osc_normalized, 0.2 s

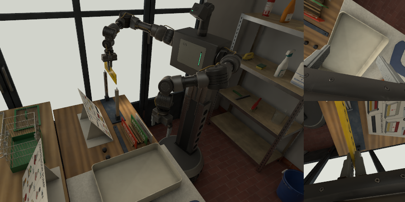R 465 -502 425, 0 0 -100, 97 -26 0, 5. L 597 208 381, 0 0 -100, 0 100 0, 110. Base. Camera 1231 735 1165, -58 -56 -59, -73 68 7

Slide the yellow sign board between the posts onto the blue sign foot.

[0.002, 0.002, -0.078, 0.000, 0.000, 0.000, 1.00, 0.000, 0.000, 0.000, 0.000, 0.000, 0.000, -1.00, 0.000, 0.000, 0.000]
